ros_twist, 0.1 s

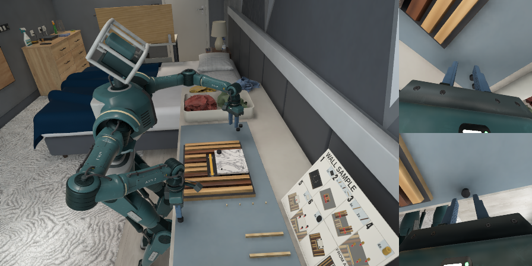R 264 -368 70, 0 0 -100, -1 -100 0, 35. L 559 200 112, -1 0 -100, -55 84 0, 36. Base. Camera 358 -1075 858, 0 85 -53, 100 -4 -5

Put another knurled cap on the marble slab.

right_twist: {linear: {x: 0.000, y: 0.000, z: 0.000}, angular: {x: 0.00, y: 0.00, z: 0.00}}
right_gripper: {position: 0.035}
left_twist: {linear: {x: 0.085, y: 0.180, z: -0.046}, angular: {x: 0.02, y: -0.01, z: 0.94}}
left_gripper: {position: 0.036}
cmd_vel: {linear: {x: 0.000, y: 0.000}, angular: {z: 0.00}}
